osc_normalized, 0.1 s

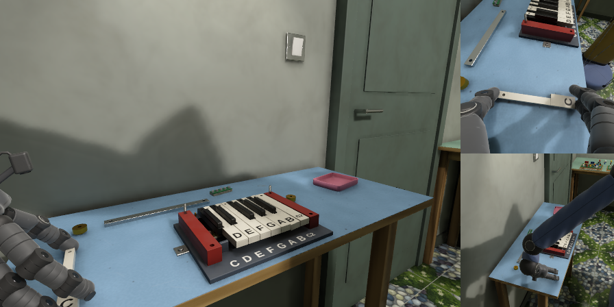R 730 -600 825, -60 -11 -79, -26 96 6, 138, tips 0 -83 177, 15 71 180, -15 84 177. Base. Camera 608 -241 1047, -33 -92 -20, -94 34 -1

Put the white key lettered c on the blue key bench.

[-0.002, 0.001, 0.003, 0.000, 0.000, 0.000, -0.62, 0.000, -0.019, -0.007, 0.000, 0.000, 0.000, 0.000, 0.044, -0.012, 0.000, 0.000, 0.000]
